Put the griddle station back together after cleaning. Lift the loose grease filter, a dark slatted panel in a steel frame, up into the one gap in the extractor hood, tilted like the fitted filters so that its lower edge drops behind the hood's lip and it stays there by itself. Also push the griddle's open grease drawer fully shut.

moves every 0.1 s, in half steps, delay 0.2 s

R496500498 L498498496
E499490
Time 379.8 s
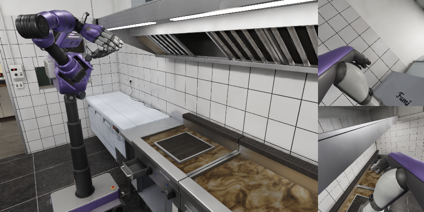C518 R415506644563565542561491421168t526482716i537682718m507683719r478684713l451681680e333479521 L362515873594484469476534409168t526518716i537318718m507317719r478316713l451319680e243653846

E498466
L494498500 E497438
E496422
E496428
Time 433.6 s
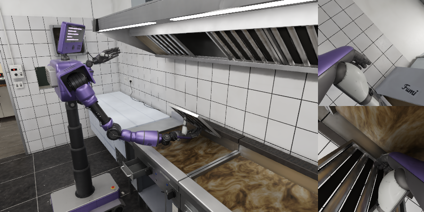C518 R581689688560432541557573537168t523437685i537706701m507707702r478708695l451704662e396682632 L364533872594484469476534409168t526518716i537318718m507317719r478316713l451319680e245670845

hold
Rm500491504
hold
hold
hold
Rm501491504
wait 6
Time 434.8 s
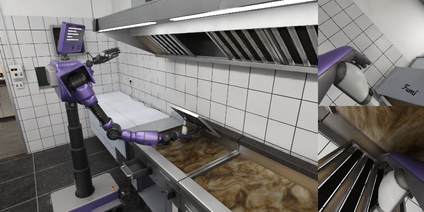C518 R581689688561432541557573537168t523437685i537706701m507707702r478708695l451704662e396682632 L364533872594484469476534409168t526518716i537318718m507317719r478316713l451319680e245670845

hold
R508490497
R510492499
R514494503t500501501
R521496506506502496500m499493504
R525496508m499496504
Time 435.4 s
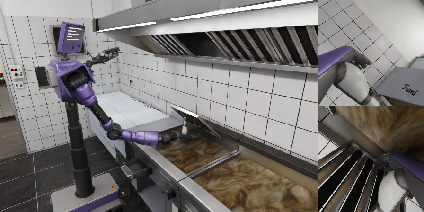C518 R581690688561432541557573537168t523436684i537706701m507706702r478708695l451704662e397682632 L363532872594484469476534409168t526518716i537318718m507317719r478316713l451319680e245670845

R529498510505500494500m499500503
R529496510505500494500m500502502
R531494510m500503502
R529492510505502494500m500504502
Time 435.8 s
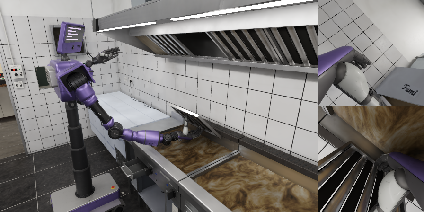C518 R584693689562434542555575536168t522436684i537706701m507700704r478708695l451704662e400680633 L363532872594484469476534409168t526518716i537318718m507317719r478316713l451319680e245670845

R527490510504502494500m500504501
R525488510504502496500m500503501
R523486508504502496500 L496498500
R518484505
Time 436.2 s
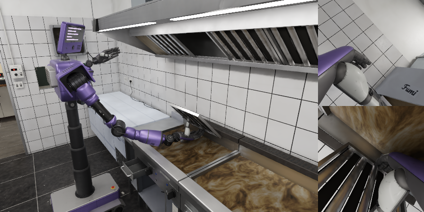C518 R588696691563435543555576536168t522435683i537706701m507706703r478708695l451704662e406676636 L363532872594484469476534409168t526518716i537318718m507317719r478316713l451319680e245670845

R514482503
R512478501
Rm500497502
hold
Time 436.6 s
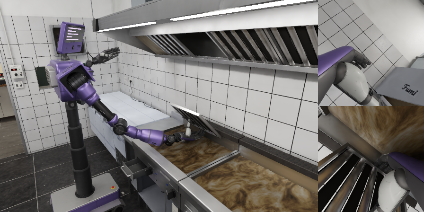C518 R591698693563435543554576536168t522435683i537706701m507709702r478708695l451704662e410673637 L363532872594484469476534409168t526518716i537318718m507317719r478316713l451319680e245670845

hold
Rm500497502
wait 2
Rm500496502
hold
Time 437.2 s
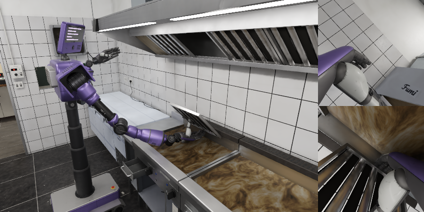C518 R591698693563435542554576536168t522435683i537706701m507708702r478708695l451704662e410673638 L363532872594484469476534409168t526518716i537318718m507317719r478316713l451319680e245670845

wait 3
Rm501495503
hold
hold
Rm500494503
Rm500494504
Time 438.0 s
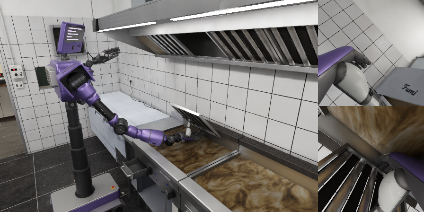C518 R591698693563435542554576536168t522435683i537706701m507708701r478708695l451704662e410673638 L363532872594484469476534409168t526518716i537318718m507317719r478316713l451319680e245670845

hold
Rm500494504
R508472497504502494500
Rm500494503
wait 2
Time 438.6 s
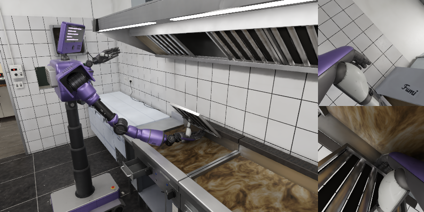C518 R591698693563435542554576536168t522435683i537706701m507708702r478708695l451704662e410673637 L363532872594484469476534409168t526518716i537318718m507317719r478316713l451319680e245670845

hold
hold
Rt500503502
Rm500493504
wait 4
